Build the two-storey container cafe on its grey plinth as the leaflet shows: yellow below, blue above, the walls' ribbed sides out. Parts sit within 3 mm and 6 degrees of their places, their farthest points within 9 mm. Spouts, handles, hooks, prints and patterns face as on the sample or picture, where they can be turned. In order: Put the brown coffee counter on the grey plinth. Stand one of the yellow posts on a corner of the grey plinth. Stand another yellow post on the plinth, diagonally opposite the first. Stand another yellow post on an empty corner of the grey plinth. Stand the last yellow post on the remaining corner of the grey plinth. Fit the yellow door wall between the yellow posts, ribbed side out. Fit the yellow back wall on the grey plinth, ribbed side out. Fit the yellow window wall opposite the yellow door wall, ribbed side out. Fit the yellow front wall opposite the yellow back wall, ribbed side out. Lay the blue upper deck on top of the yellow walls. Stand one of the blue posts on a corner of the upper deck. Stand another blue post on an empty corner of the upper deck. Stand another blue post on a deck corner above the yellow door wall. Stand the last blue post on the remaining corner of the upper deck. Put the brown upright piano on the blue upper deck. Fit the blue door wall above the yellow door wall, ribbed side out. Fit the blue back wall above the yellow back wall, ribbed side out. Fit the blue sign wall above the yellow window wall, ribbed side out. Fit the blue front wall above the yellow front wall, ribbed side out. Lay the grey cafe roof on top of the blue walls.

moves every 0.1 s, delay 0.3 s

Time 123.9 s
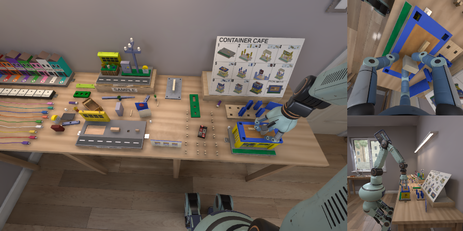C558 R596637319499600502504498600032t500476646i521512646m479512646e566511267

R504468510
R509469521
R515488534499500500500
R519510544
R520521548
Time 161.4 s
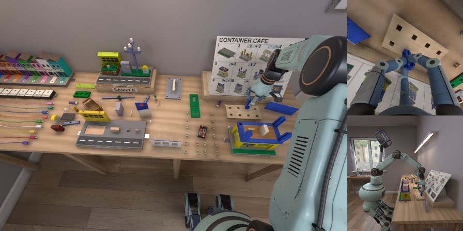C558 R603650369500600500400500505008t500496644i514506646m485507646e576542300

R494454491500500501500
R488457481500500502500m512497494
R480468468501500504500
R474482458501500505500
R472490455501500505500t500504498
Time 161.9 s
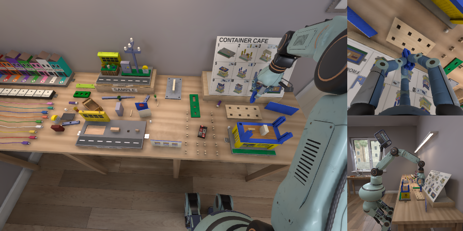C558 R600629365499600500400499505008t500496644i514506646m485508646e572530291

R471492454500500505500
R471492453500500505500
R473494457500500505500m512497495
R480501468500500504500
R489507481500500503500i487497494
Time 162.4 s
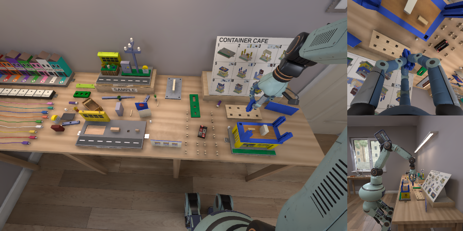C558 R585622341490599503401490505008t500496645i514506646m485508645e564513271

R495507492
Rm512497494
hold
R500500500
R500500500499500500500t500503498
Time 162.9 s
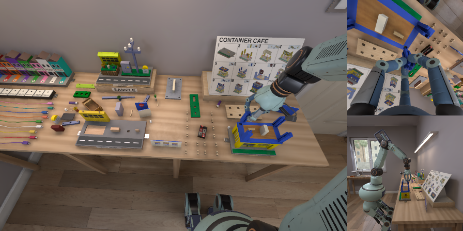C558 R578623331486599504401486505008t500496645i514507646m485508646e561510264

R500503500498500500500
R500507500498501501500
R500506500498501501500
R501504500
R500503500m513497494
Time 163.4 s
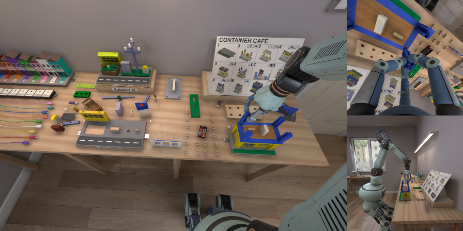C558 R578625331485599501401485506008t500496644i514506646m485508645e562511266

R500504500
R500504500i486496493
R500504500
R500503500t500503499i487497494
hold
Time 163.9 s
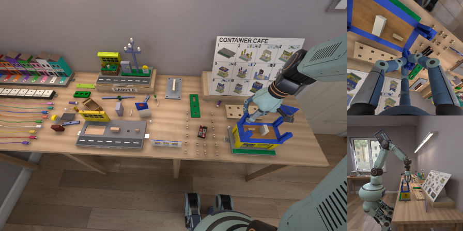C558 R578627331485599500401485506008t500496644i514506646m485508645e562511267

hold
R500502500t500508496i481494490m518495491
R500503500t500510494i478493487m521493488
R500505500i478492487
R500507500m521492488
R499507500499500499500t500506497i477493487m522493488
R499508500t500503499
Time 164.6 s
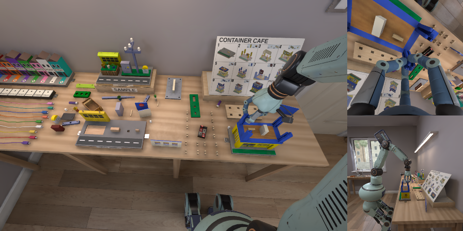C558 R579628331485599501401485506006t500498644i514506645m486508645e562512268

R500507501t500505497i483493490m514491491
R500505500
Rt500493506i499502503m498501504
hold
Ri498502502m500501503
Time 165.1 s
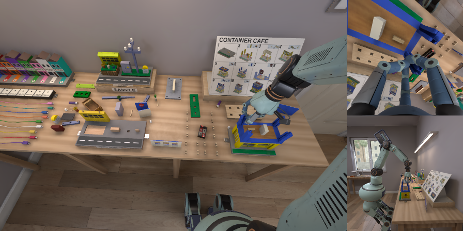C558 R579631331486599500401486506001t500503641i510503644m490506643e563513270

Ri494501500m504499500
R500499500t500487502i500504500m500501500
R504496500t500481501i509509499m490507499
R507492500m488508499
R505485500t500487500i510507500m491506500
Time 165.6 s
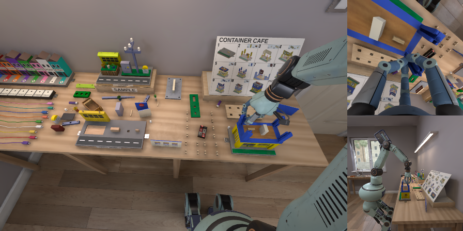C558 R578631331486599500401486506002t500498646i512503648m488506647e563513270

R501478500i504503500m497502500
R497477500500500498500
R494480500501500496500
R492487499501500493500
R490494498501499491500
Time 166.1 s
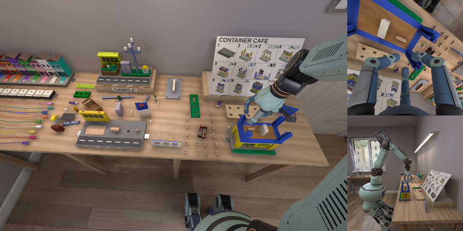C558 R580622331487599500401487507032t500476647i521512647m478513646e561510265

R489498499502499490500
R488499499502499489500
R488499498502499489500
R489499498502500490500
R490499498501500490500
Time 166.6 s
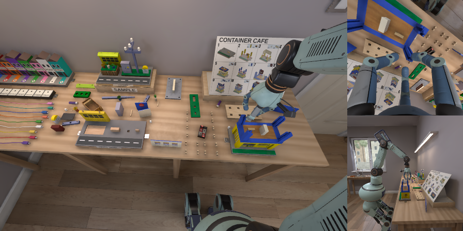C558 R575619331504600503400504505032t500476647i521512646m479513646e557507259

R491499499501499492500
R495499500501499496500
R499500500500500499500
R500500500
hold
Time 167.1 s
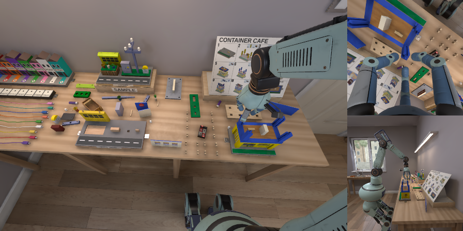C558 R571618330519598506402519505032t500476647i521512646m479513646e554506256

R500501500
R502505501500500501500
R503509502499501502500
R503513502
R503514501
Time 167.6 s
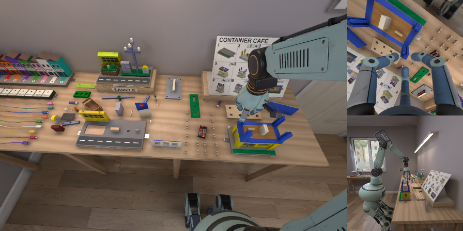C558 R571618330519598506402519505032t500476647i521512646m479513646e554506257

R502513500
R502511500
R501507501
R501504500
hold
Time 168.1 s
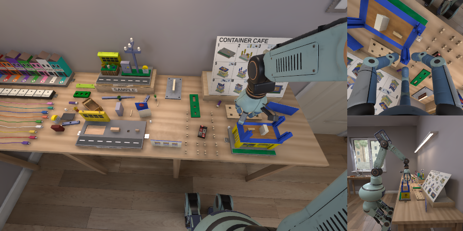C558 R572626331517598505402517505032t500476647i521512646m479513646e555508262

hold
hold
Rt500505500i496498500m504497500
hold
Rt500505500i496498500
Rt500505500i496497500m504498500
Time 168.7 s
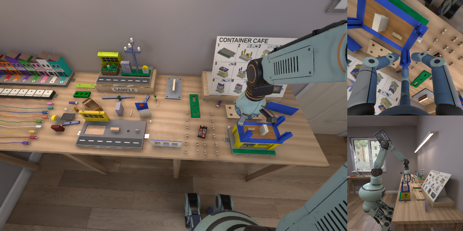C558 R572627331517598505402517505031t500477647i520512646m479512646e555509262

Rt500505500i496497500m504498500
Rt500505500i496497500m504498500
Rt500505500i499500500m501500500
Rt500503498i496498498m504498498
Rt500506496i491496495m509495495
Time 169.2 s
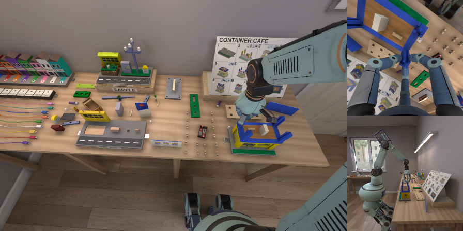C558 R572627331517598505402517505019t500484647i516509647m484509647e555509262

Rt500508495i486493492m513492493
Rm513493493
Rm512495494
Ri487495494
hold
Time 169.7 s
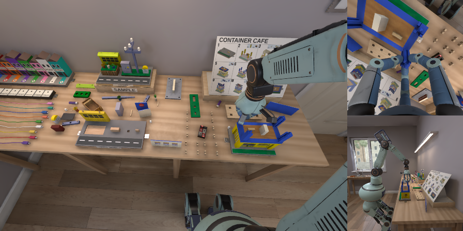C558 R572627331517598505402517505014t500487645i514507646m485507646e555509262

Rm512496494
R501500500499500502500
R503500501499500505500
R506500502499500507500
R507499502498501509500
R507500501498501509500i486496494m513497494
R507500501498501509500
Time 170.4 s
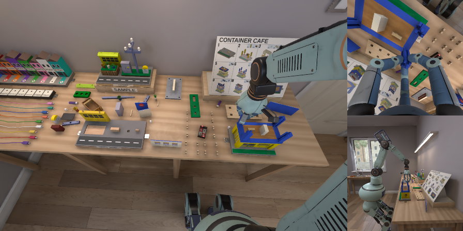C558 R574627331511599503401511505014t500487645i514507646m485507646e556509263

R505500501499500506500
R502501501499500503500
R500500500
hold
hold
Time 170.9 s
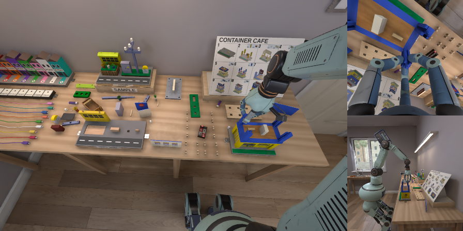C558 R576627332498600500400498506013t500488645i515507646m486508646e559510266

Rt500508496i482494490m517494491
R501501500t500509495i480493489m518494490
R502504500
R502506500499500501500t500508496m519494490
R501508500i480494490m518495491
R500508500t500504499i481496491
R500508500
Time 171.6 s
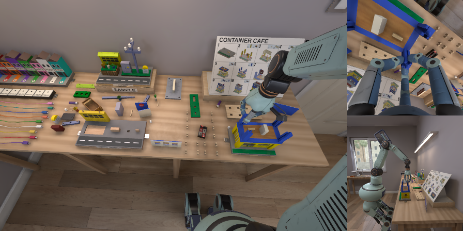C558 R577628332498600500400498506011t500491643i514506646m486508645e560511267

R500508500t500503499
Ri480497490
hold
hold
R501503500i480498490
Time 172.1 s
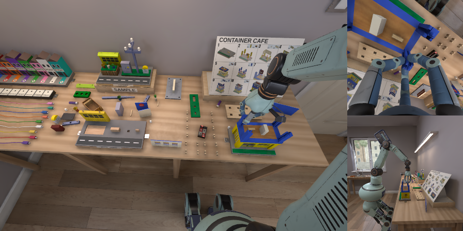C558 R577630332497600499400497506010t500491644i514506645m486507645e560512269

Rt500502499m519495491
R501503500
hold
Ri479498490m519496490
Rt500502499
Rt500501499i486496493m514495493
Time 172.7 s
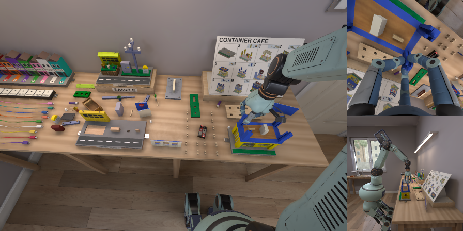C558 R577630332497600499400497506010t500491644i514505645m486507645e560512269

Rt500501500i494500498m505499498
Rt500499500i501501500m499501500
Rt500497500i502502500m497502500
Rt500495500i504503500m496503500
Rt500489502i506505501m494505501
Rt500490502i506506501m495504501
Rt500492502i503503501m498502501
Rt500496501i500501501
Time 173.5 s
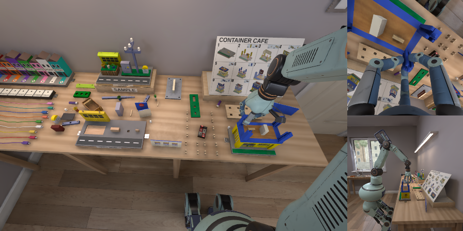C558 R577631332497600499400497506021t500485644i518508645m482510645e560512269

hold
Rt500499500i499500500
Rt500499500
hold
R500498500
R500492500
R500484500
R500475500
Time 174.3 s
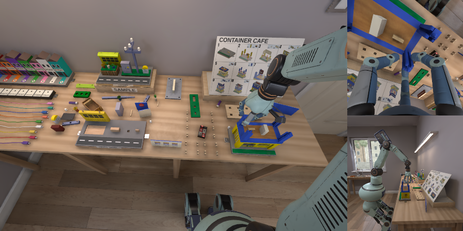C558 R577631332497600499400497506030t500477646i520511646m480512646e560512269

R500469500
R500472500
R500481500
R500491500
hold
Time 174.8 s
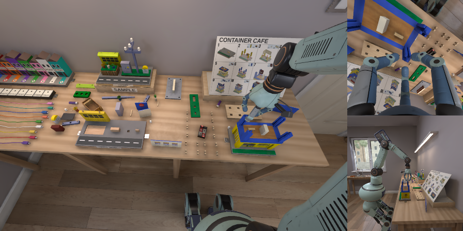C558 R577619332497600499400497507030t500477646i520511646m480512646e558508262

R500500500
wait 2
B500502500
B500506500
B500512500
B500517500
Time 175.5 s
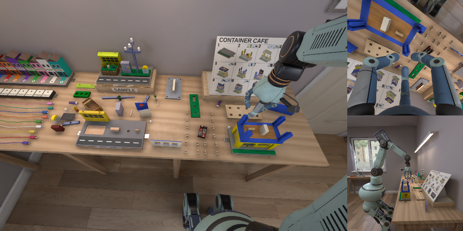C558 R577615332497600499400497506030t500477646i520511646m480512646e558508261

B500521500
B500524500
B500527500
B499531500
B499533500
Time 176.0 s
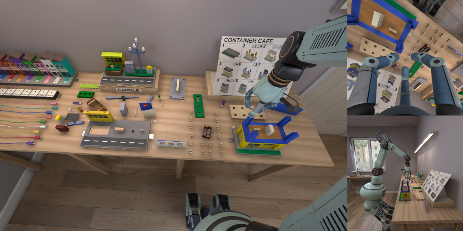C558 R577615332497600499400497506030t500477646i520511646m480512646e558508261

B500535500
B500535499
B500537499
B500537500
B499537500
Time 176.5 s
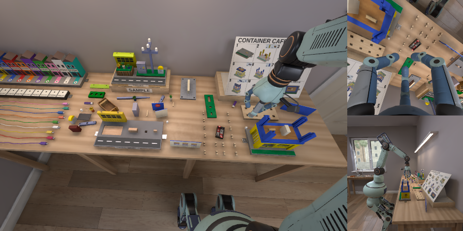C558 R577615332497600499400497506030t500477646i520511646m480512646e558508261

B499536500
B500534500
B500531500
B500528500
B500525500
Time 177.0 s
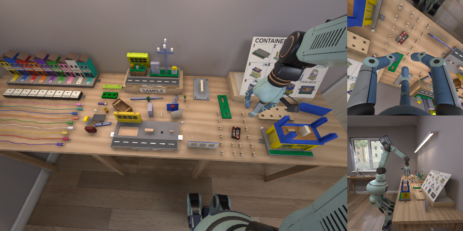C558 R577615332497600499400497506030t500477646i520511646m480512646e558508261

B500522500
B500518500
B500513500
B500508500
B500504500
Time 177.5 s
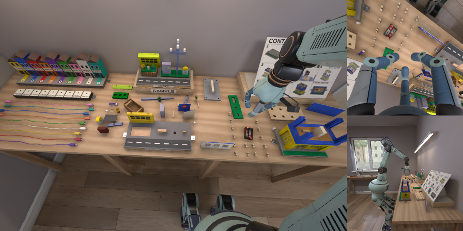C558 R577615332497600499400497506030t500477646i520511646m480512646e557508261

hold
hold
R490501500
R477502500
R463503501
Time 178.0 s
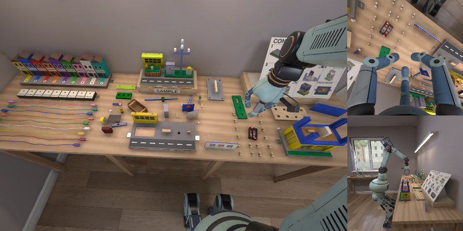C558 R577615332497600499400497506030t500477646i520511646m480512646e558508261

R454504501500499500500
R449505501
R448505501500499500500
R448505501500499500500
R447505501
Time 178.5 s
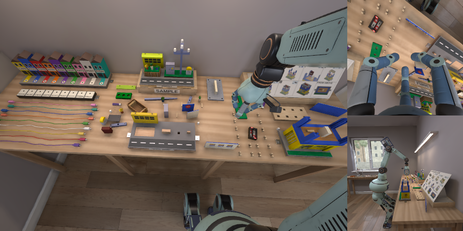C558 R559617332498600499400498506030t500477646i520511646m480512646e554508260

R447505501
R447505501500499500500
R448505501
R448505501500499501500
R448505501
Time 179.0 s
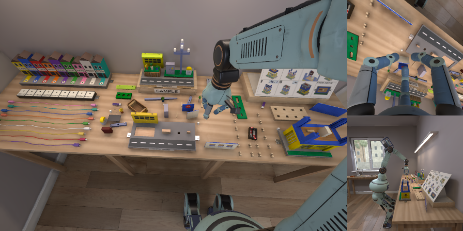C558 R528620333499600499400499504030t500477646i520511646m480512646e548509264

R447505501501499501500
R448505501
R448505501500499500500
R447505501
R448505502
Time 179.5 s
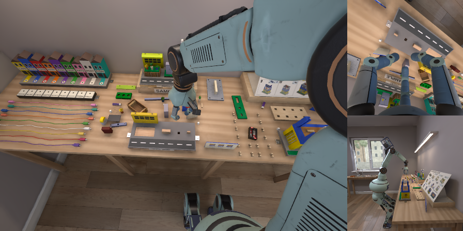C558 R499622333499600500400499503030t500477646i520511646m480512646e538514270

R449505501500499501500
R448505501
R448505501501499500500
R447506501
R447506501500499501500
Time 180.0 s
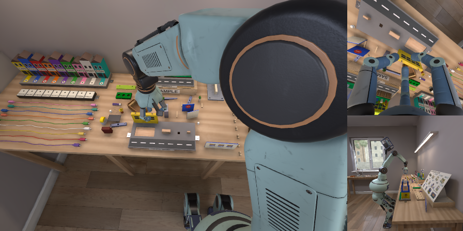C558 R473625334500600499400500501030t500477646i520511646m480512646e522522278

R448505501500499501500
R448505501
R449508501500499500500
R452516501
R456526502
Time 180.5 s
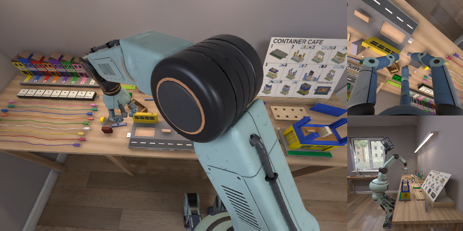C558 R443627334500600500400500500030t500477646i520511646m480512646e504537282

R468536502501499501500
R480543501
R491536500
R498526500
R500513500
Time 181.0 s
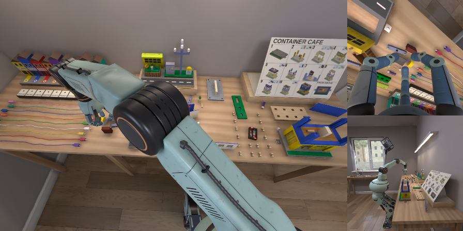C558 R421643335501600500400501498030t500477646i520511646m480512646e488559285

R501505500
hold
hold
R499507501
R498514501500501500500
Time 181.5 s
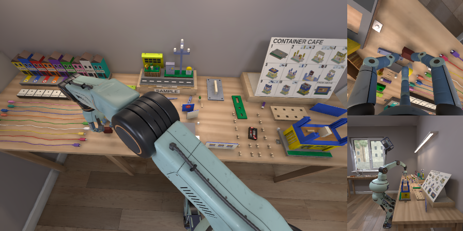C558 R420651335500600500400500498030t500477646i520511646m480512646e487562286

R499515501
R500512500
R500508500
R500506500
R500504500
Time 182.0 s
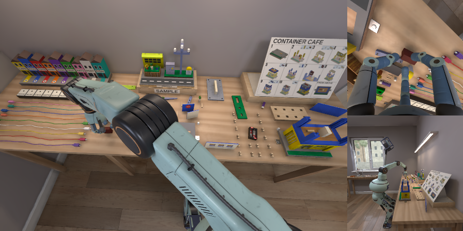C558 R420656335500600500400500499030t500477646i520511646m480512646e486566286

R500502500
R500501500
hold
hold
hold
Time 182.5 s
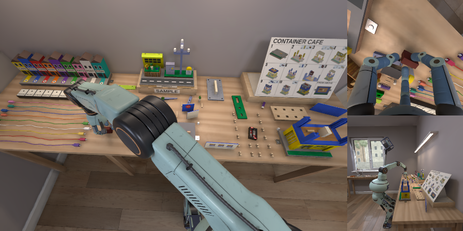C558 R420658335500600500400500499030t500477646i520511646m480512646e486567287

Rt500504500i496498500m504498500
hold
Rt500504500i496498500m504498500
Rt500504500i496498500m504498500
Rt500504500i496498500m504498500
Rt500504500i496498500m504498500
Rt500504500i499500500m500499500
